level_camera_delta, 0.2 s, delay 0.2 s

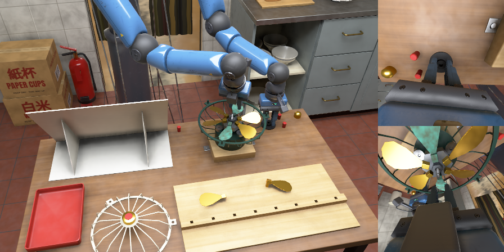R 154 729 930, 14 91 38, -94 0 34, 20. L 304 883 1010, 0 100 0, -100 0 -2, 22. Base. Camera 901, -1 67 75, 100 1 0

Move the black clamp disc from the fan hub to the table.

R500502500 L500500501500500500478 B500500500
